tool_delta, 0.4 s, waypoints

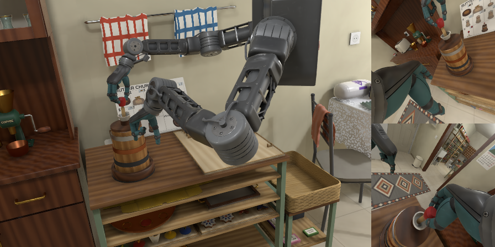R -302 403 1290, -3 100 0, -67 -2 -75, 29, tips 15 24 124, 24 68 125, 6 68 125, -10 43 55. L -178 481 1043, 1 100 1, 88 -1 -48, 55, tips 15 1 125, 15 -94 126, 6 -44 74, -10 -40 66. Base. Camera 749, -3 38 92, 100 8 0

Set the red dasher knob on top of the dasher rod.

R500500506500500500486t501516496i499491498m500493498r500499501 L500500500t500499500i500500500m500500500r500500500 B500500500
